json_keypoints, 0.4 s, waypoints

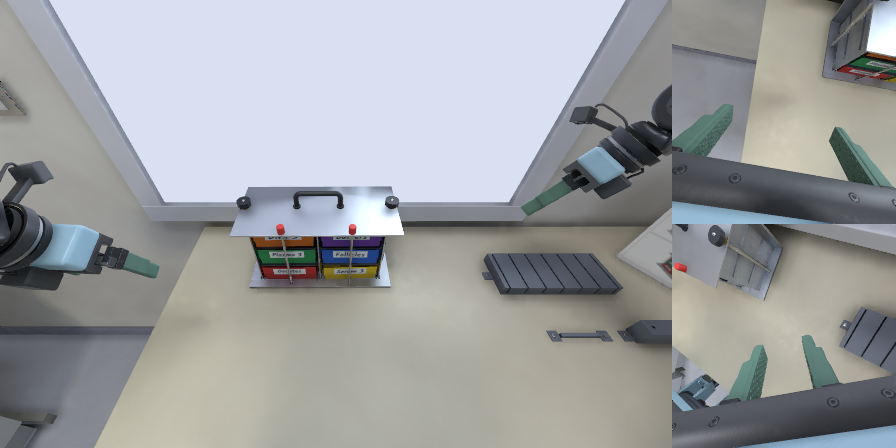R 522 -360 284, 12 48 -87, 58 -75 -32, 40. L 395 338 267, 39 -3 -92, -5 -100 1, 110. Base. Head 0 44. Camera 151 0 596, 72 0 -69, 0 -100 0
{"right": {"points": [507.1, -417.2, 388.2, 504.2, -337.6, 293.5, 539.4, -382.7, 273.8]}, "left": {"points": [348.1, 341.0, 377.6, 391.7, 273.2, 267.6, 398.4, 402.8, 266.9]}, "base": [0.0, 0.0, 0.000], "head": [-0.001, 0.768]}

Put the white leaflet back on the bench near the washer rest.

{"right": {"points": [507.5, -431.0, 388.8, 504.5, -350.6, 294.8, 539.1, -395.8, 274.5]}, "left": {"points": [347.1, 344.2, 379.5, 391.2, 278.8, 268.1, 393.4, 408.7, 268.5]}, "base": [0.1, 0.0, 0.000], "head": [-0.003, 0.768]}
